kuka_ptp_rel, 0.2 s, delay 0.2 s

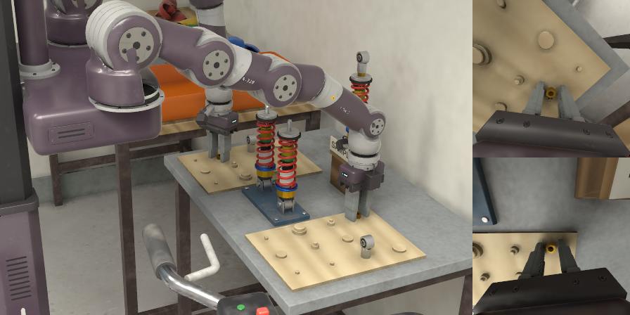R joints -5 111 -9 23 0 55 85, 596 -138 12, 0 0 -100, 98 18 0, 30. L joints 12 63 38 69 0 9 16, 425 264 12, 0 0 -100, -46 89 0, 30. Torso joints 794. Base. Camera -260 -1369 840, 37 82 -43, 91 -40 1

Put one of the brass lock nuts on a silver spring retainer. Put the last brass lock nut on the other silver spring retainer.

R: PTP_REL {A1 0.03, A2 -4.53, A3 2.95, A4 4.46, A5 0.01, A6 -2.87, A7 -0.05}
R: GRIP(0.0)
L: PTP_REL {A1 -0.12, A2 -0.86, A3 0.25, A4 0.67, A5 0.34, A6 -0.25, A7 0.03}
L: GRIP(0.0)
